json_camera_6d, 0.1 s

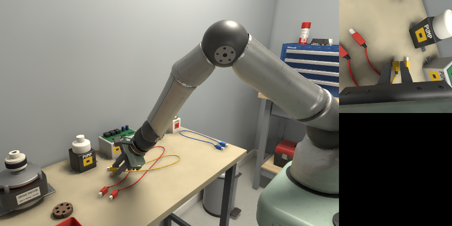R -189 201 852, -62 65 44, -40 -74 54, 20. Camera 507, 2 -95 -33
{"arm": {"position": [-0.189, 0.201, 0.852], "rotation": [-0.675, -0.157, -0.721, -0.404, -0.739, 0.539], "gripper": 0.020}}

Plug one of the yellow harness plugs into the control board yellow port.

{"arm": {"position": [-0.190, 0.210, 0.856], "rotation": [-0.675, -0.157, -0.721, -0.403, -0.740, 0.538], "gripper": 0.020}}
